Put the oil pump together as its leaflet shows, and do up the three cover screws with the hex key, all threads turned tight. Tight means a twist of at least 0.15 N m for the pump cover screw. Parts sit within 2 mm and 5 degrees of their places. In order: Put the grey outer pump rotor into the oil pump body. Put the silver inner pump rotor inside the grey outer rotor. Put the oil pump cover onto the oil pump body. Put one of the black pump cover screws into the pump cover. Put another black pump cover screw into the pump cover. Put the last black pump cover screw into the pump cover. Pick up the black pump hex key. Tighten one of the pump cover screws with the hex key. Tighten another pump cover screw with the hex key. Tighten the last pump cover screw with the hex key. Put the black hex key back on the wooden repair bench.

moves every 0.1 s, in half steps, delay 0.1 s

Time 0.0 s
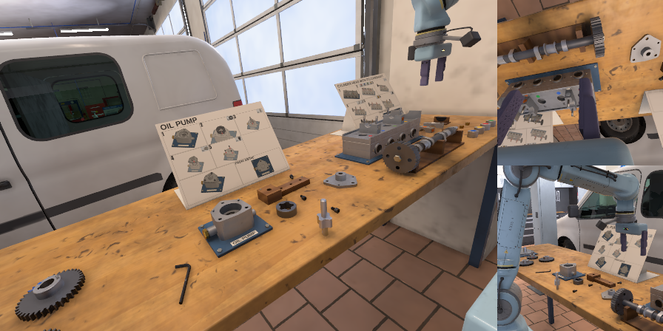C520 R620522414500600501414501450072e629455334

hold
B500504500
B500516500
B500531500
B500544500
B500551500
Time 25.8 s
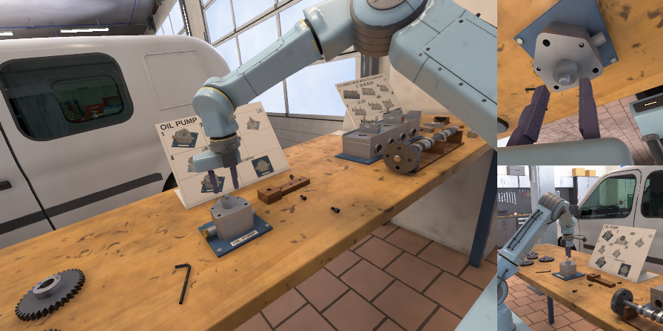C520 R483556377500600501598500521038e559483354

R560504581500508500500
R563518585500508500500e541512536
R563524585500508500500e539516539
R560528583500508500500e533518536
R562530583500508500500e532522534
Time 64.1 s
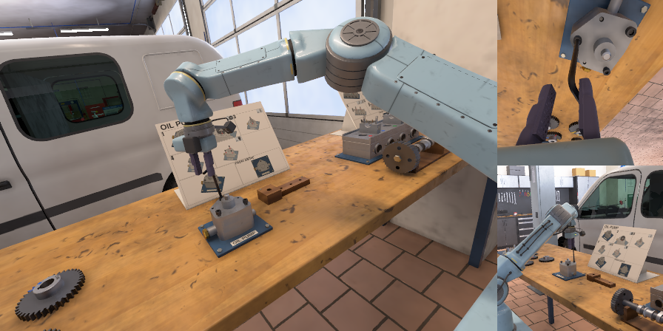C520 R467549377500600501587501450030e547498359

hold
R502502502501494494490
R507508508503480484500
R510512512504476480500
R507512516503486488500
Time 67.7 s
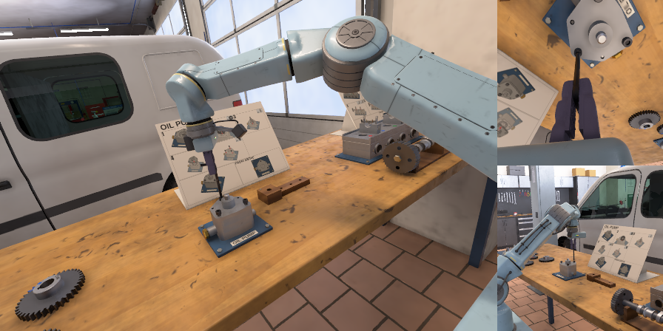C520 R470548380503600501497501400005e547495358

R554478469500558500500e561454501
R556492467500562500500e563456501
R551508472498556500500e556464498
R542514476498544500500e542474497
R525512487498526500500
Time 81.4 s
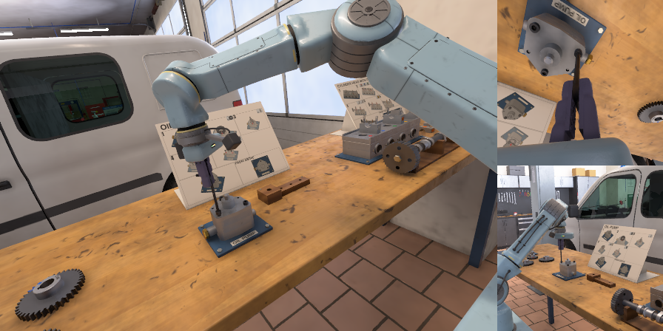C520 R469550362504600499469501405005e547491354

hold
R500502500
R500504500502500500520
hold
hold
hold
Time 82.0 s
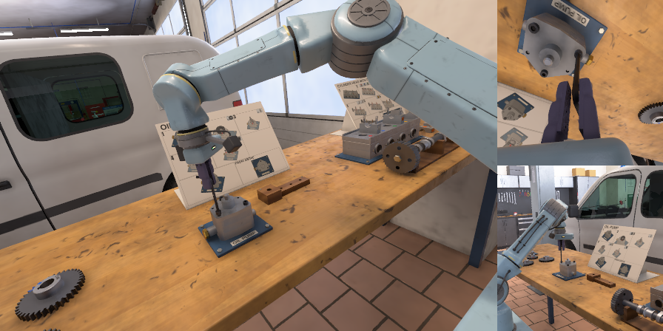C520 R469551362504600500469501405023e547491354

R498498500500500502538
R485484501501500504500
R474472505502498509500
R484480519501496506500
R503494535500494502500
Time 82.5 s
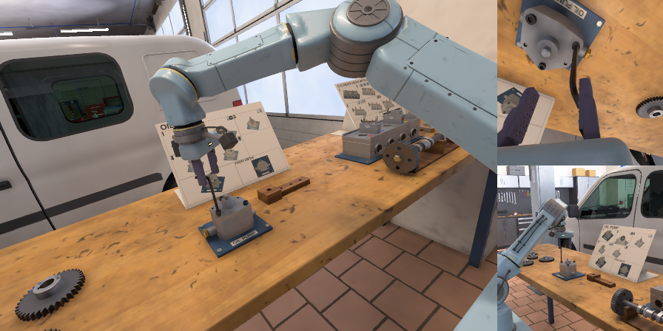C520 R466547363500600501470501405064e546491353

R522502538500492500500
R535502526500492500500
R543500507500492500500
R541500489500492500500e543480509
R531500472500492500500e534482503
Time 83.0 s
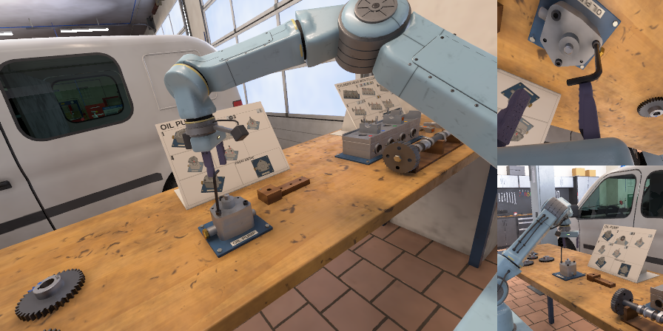C520 R473547369500600501476501403064e555488356

R517500461500492500500e519484496
R497500456500492500500
R482502461500492500500
R465502474500492500500
R457500491500492500500
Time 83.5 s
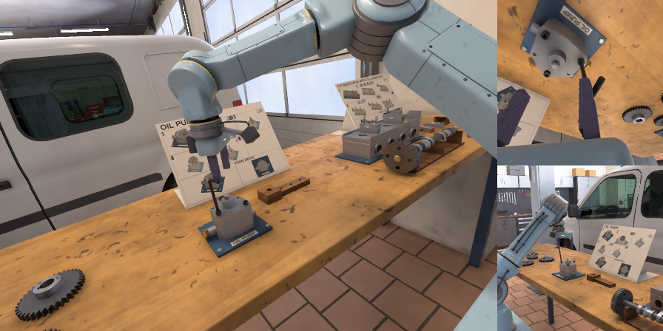C520 R474547359500600501484501401064e553487354

R457502509500492500500
R464502525500492500500
R481502539500492500500
R498502545500492500500
R518500541500492500500
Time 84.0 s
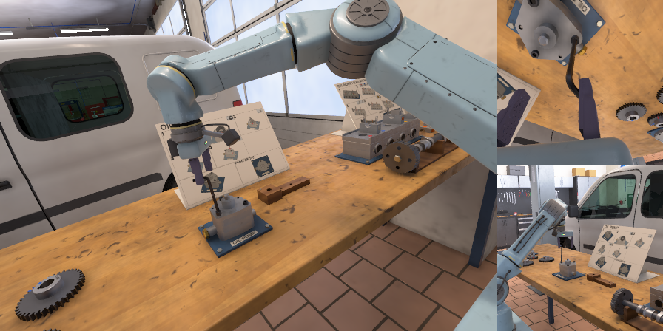C520 R465547364500600501492501400064e546492354

R532502530500492500500
R540502513500492500500e541486519
R542500493500492500500e544482514
R534500475500492500500
R523500462500492500500
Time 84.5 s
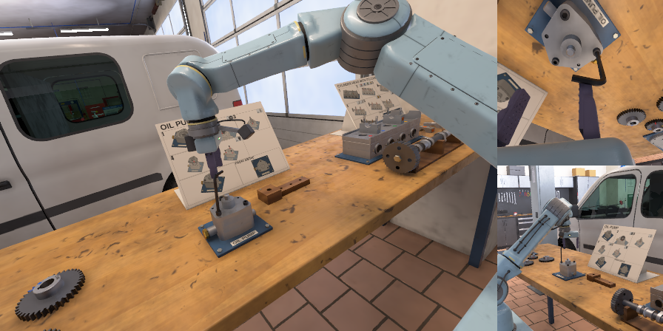C520 R475548368500600501499501400064e556489357

R501500457500492500500
R484500460500492500500
R468502468500492500500
R458502485500492500500
R458502505500492500500
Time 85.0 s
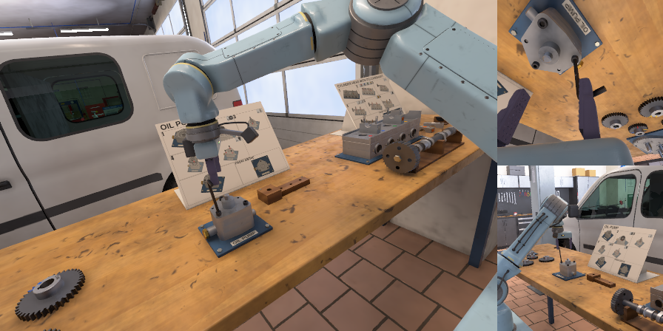C520 R472548359500600501507501400064e551489354

R460502522500492500500
R477502538500492500500
R493502543500492500500
R513500542500492500500e510510519
R528500533500494500500
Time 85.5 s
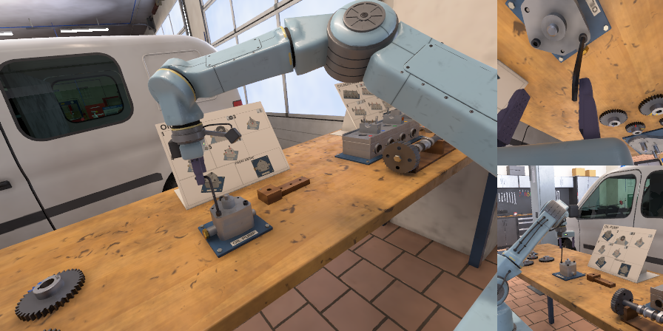C520 R465548366500600501514501401064e547494356

R541500517500492500500
R544500497500492500500
R538500478500492500500
R526500465500492500500
R507500457500492500500
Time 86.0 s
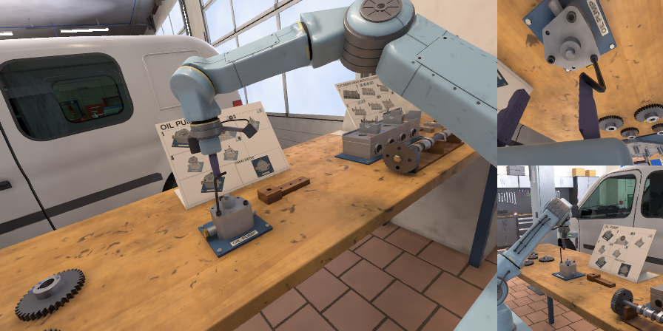C520 R475549366500600501522501402064e556488357

R489500459500492500500
R471502465500492500500
R460502479500492500500e460520493
R457502501500492500500
R459502518500492500500
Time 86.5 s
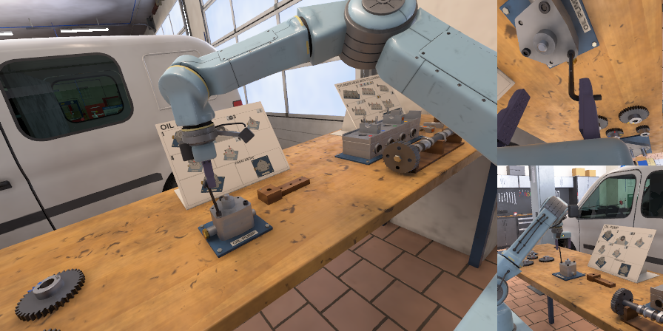C520 R469549358500600501529501404064e549491355

R474502535500492500500
R489502543500492500500
R509500543500492500500
R525500536500492500500
R538502521500492500500
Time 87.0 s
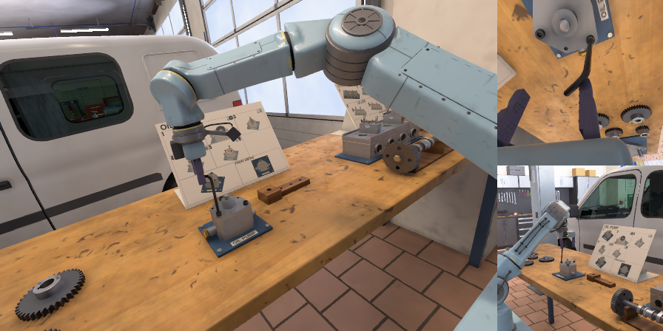C520 R466549367500600501536501407064e548494357

R542500503500492500500
R539500482500492500500e541480509
R530500468500492500500e532482505
R511500459500492500500
R493500458500492500466
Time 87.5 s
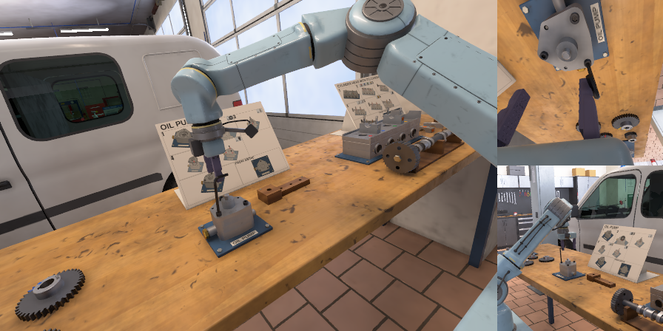C520 R475549365500600501543501410064e556489358

R476502462
R464502476
R460502497
R462502514
R477500513
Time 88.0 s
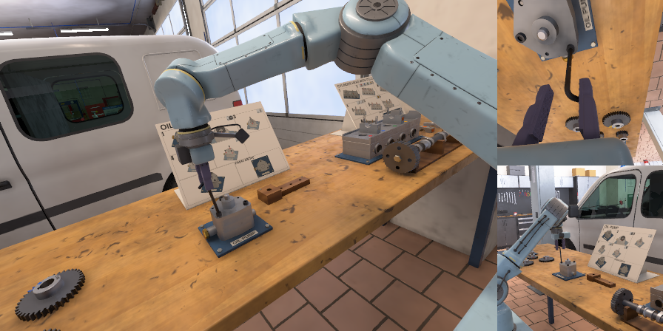C520 R468550359500600501545501411030e548492355

R491500504
hold
hold
R506506501494486489490
R514510503490476479500
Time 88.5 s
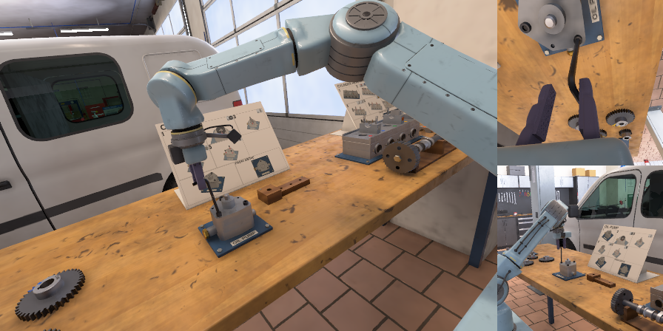C520 R466550360501600500546500411030e546494355

R512512509493482484500
R512508511499494494479
R508504508
hold
hold
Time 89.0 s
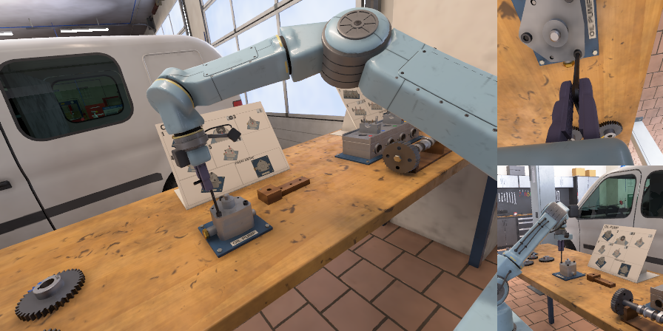C520 R469552362511599497555492417005e544495355

hold
hold
hold
hold
R500500500504532501500e505502505
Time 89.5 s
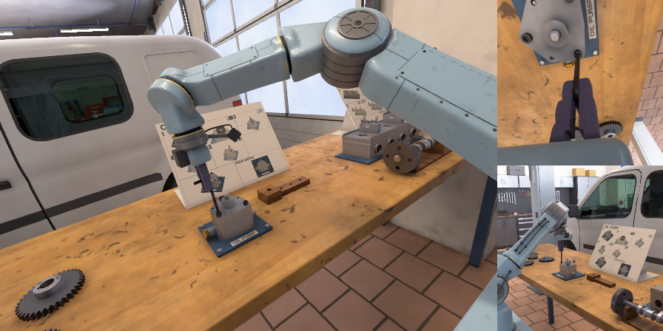C520 R469552362510599497555492417005e544495355

R502500500507564504500
R502500500509576504500
R500500500510576502500
R500500500508576502500
R502500500505574503500e511490498
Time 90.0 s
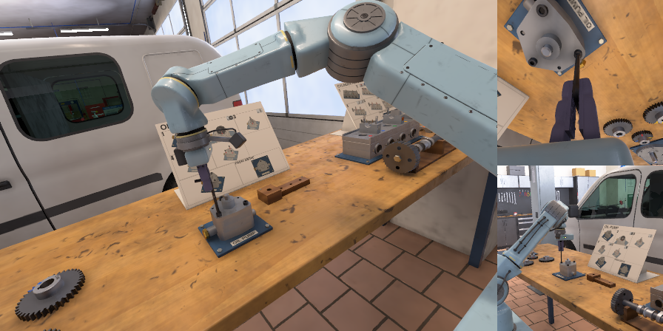C520 R469552362505600499492500400005e547492354

R502500502503564503500
R500500502502550500500
R500500502500546500500
R500500502500542500500
R500498502500544500500
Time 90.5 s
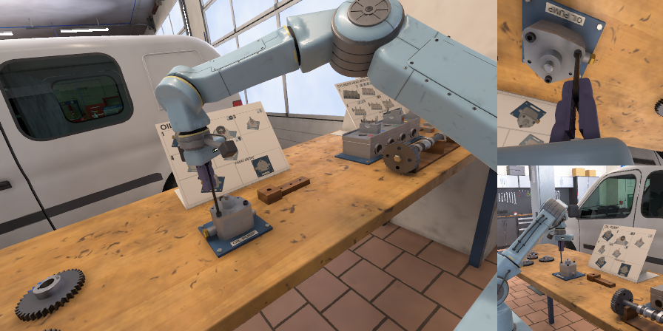C520 R469552363503600499446501416005e548491354

R500498502500542500500e503502503
R500498502498528500500
hold
hold
R500498498498480502500
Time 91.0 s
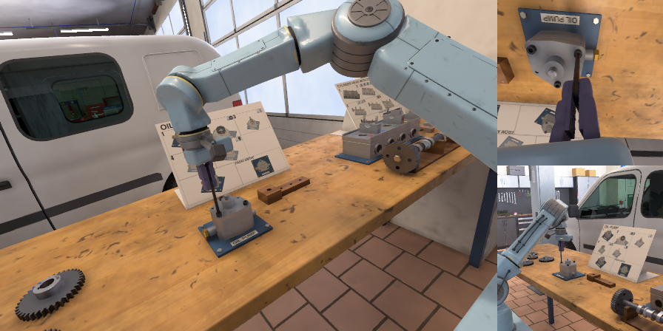C520 R469552363503600499431501427005e548491354

R498500498498464500518
R498500498500472500500
hold
hold
hold
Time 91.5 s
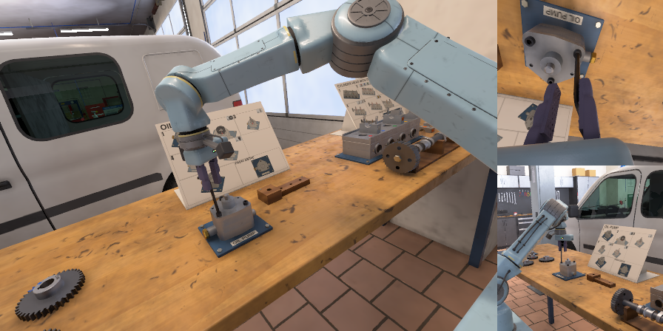C520 R469552363503600499445501416024e548491354

hold
hold
hold
hold
hold
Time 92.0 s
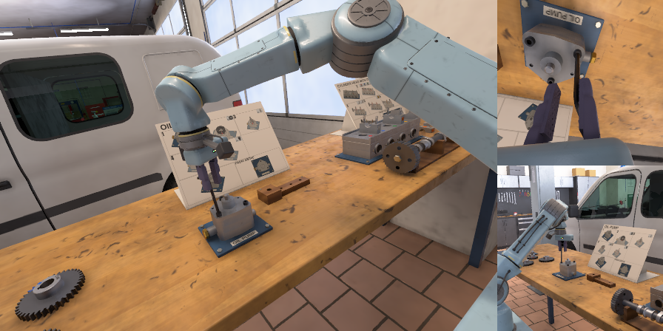C520 R469552362503600499445501416024e548491354

hold
hold
hold
hold
R504496491
R506494481502502498497
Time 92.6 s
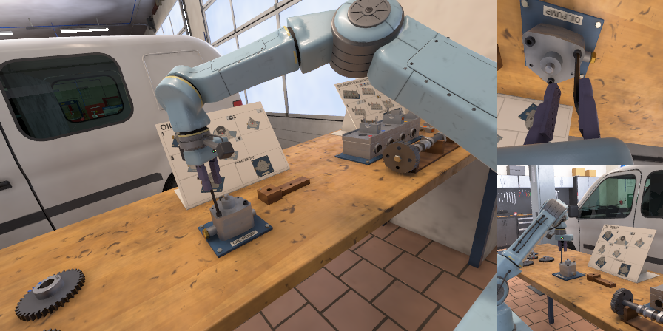C520 R469552362503600499445501416024e548491354

R511498480514522493500
R512506482525542487500
R508510490534552487500
R501512496537556488500
R494514501539556490500e456506460
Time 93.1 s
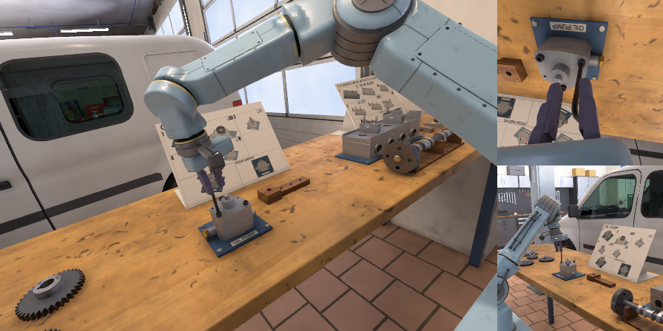C520 R471552358513598516423520439021e543486343

R492516498542554495500e453512461
R491518502546552498500e454514459
R490516500547552500500
R489514502548550504500
R489516504552548507500
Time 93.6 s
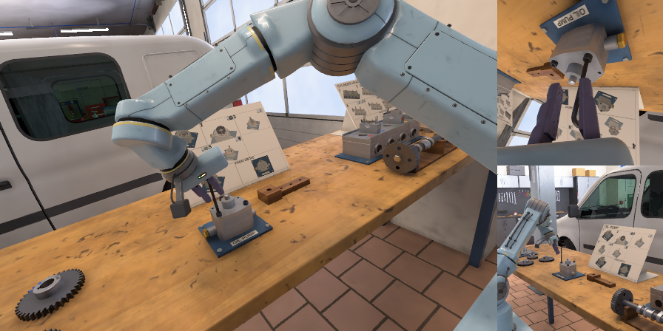C520 R469557358531585543407536497021e530491332

R489516504553544510500
R487516503553542512500
R489514506554538516500
R490514506552534515500
R493508505533520509500
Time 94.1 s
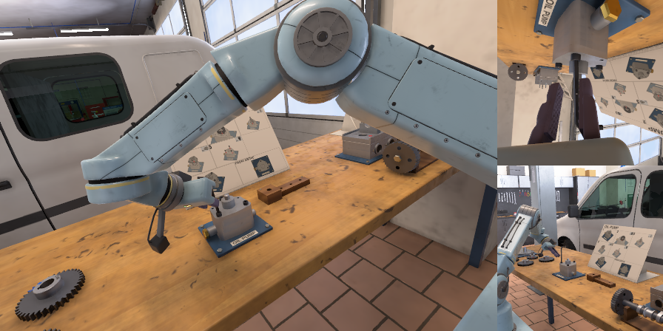C520 R466560360544562565413513547021e517500321

R498502502511506505500
hold
hold
R507500508498504498500
R515500516498508498500e503504515
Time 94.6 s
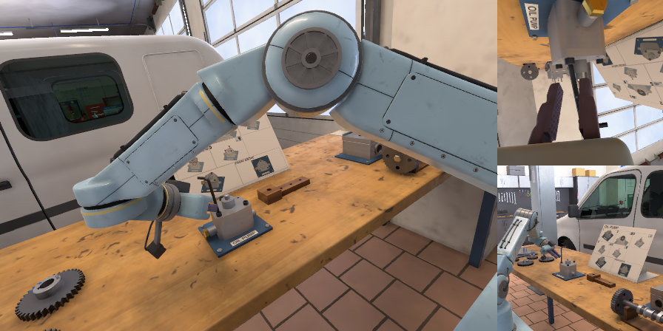C520 R466561360547557568415506553021e517501320

R517500516498506498500e507500516
R514500509500504498500e506498510
R510498502
hold
hold
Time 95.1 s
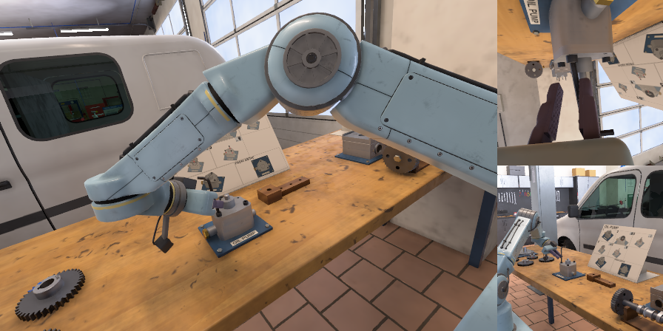C520 R469561363550556565418508557021e518500323

R498500500500500500479
hold
hold
hold
hold
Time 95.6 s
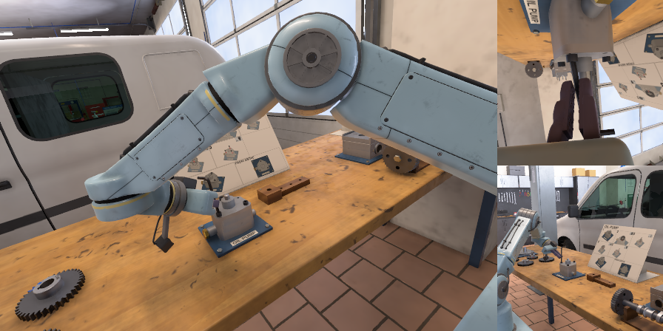C520 R469561363551556565418508557006e518500323

hold
hold
hold
R500500500505500507500
R502496498509500514500
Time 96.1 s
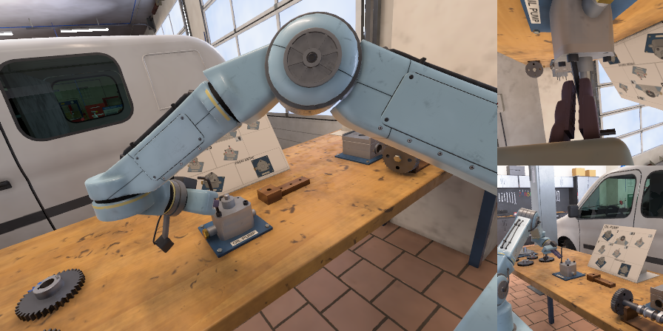C520 R469561363550557565418507557005e518500323

R502482498
R499470496499500504500
R492482482475496503500
R484500468450492505500
R480518459437488509500
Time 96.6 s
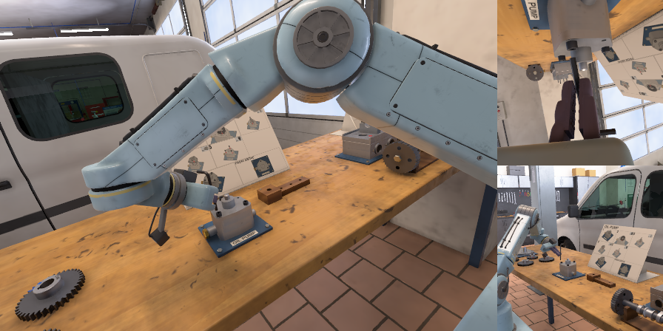C520 R468557360545566561417506555005e522495325

R477530456434486510500
R477536454434484512500
R477538454433482514500e514526567
R477538454435482517500e516532569
R475540454435482518500
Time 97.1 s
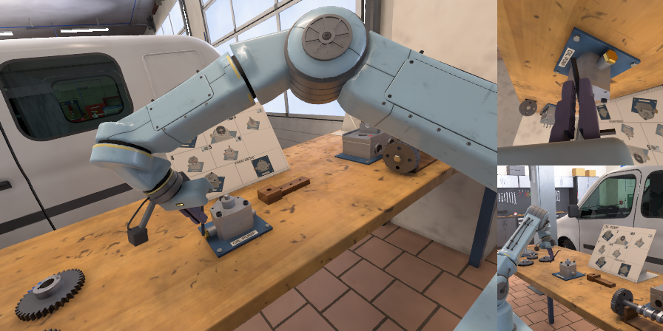C520 R462565348530594517408524532005e526500340

R476540452436482521500
R476542452435482525500
R477544454437480527500
R477544454441482528500
R480546459447486527500e515584565
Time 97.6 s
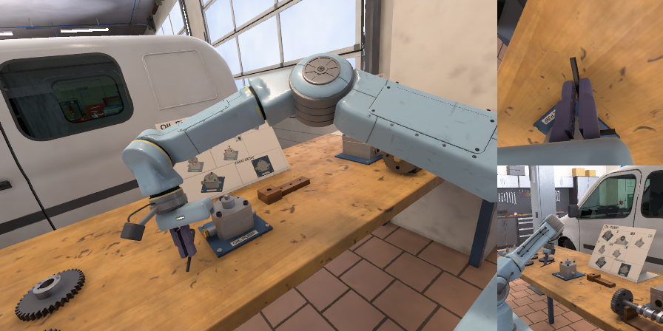C520 R456577335511593465401513503005e530515357

R484544470458490524500
R491528484476494515500
hold
hold
R500502500
